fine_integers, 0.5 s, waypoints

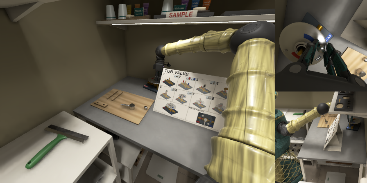R 749 -616 120, 0 -1 -100, -66 76 0, 28. Base. Head -30 31. Camera 128 -47 496, 74 -43 -52, -51 -86 0
74886,-61596,12004,10984,-29402,85,2838,0,0,0,-5304,5409

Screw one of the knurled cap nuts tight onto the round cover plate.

74888,-61570,12345,12148,-28944,65,2809,6,0,0,-5301,5408
